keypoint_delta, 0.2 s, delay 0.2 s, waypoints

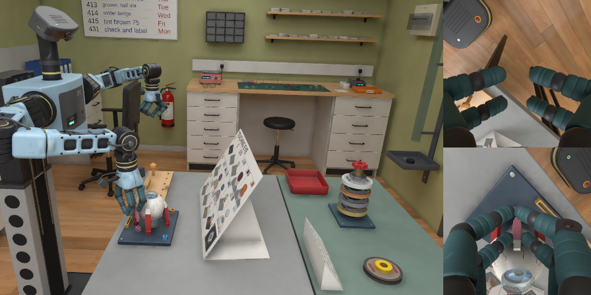R -256 537 908, 3 100 2, -69 1 72, 0, tips 19 -10 130, 19 5 128, -19 11 131, -19 -12 131. L -310 436 1573, 0 100 0, 66 0 75, 20, tips 19 18 109, 19 -18 109, -19 -18 109, -19 18 109. Base. Camera 638, 1 34 94, 100 -3 0

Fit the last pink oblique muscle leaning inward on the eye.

R500521499500500502500500502t500502499i500495498m500490495r500510496 L500500500503500503497500496t500499500i500500500m500500500r500499500 B499501500
